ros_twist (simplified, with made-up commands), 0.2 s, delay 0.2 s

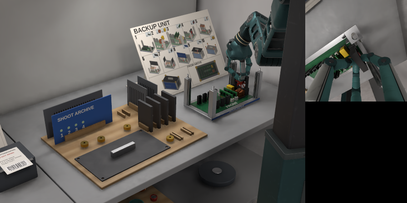R 586 -82 80, -1 -11 -99, -56 -82 10, 8, tips 0 -7 145, 19 11 150, -7 4 146. Base. Camera -926 557 816, 87 -17 -46, -19 -98 -1

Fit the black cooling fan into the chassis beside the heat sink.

twist: {linear: {x: -0.001, y: 0.000, z: -0.036}, angular: {x: 0.00, y: 0.00, z: 0.00}}
gripper: {position: 0.000}
thumb: {thumb_x: 0.000, thumb_y: 0.000, thumb_z: 0.000}
index: {index_x: 0.000, index_y: 0.000, index_z: 0.000}
middle: {middle_x: 0.000, middle_y: 0.000, middle_z: 0.000}
cmd_vel: {linear: {x: 0.000, y: 0.000}, angular: {z: 0.00}}
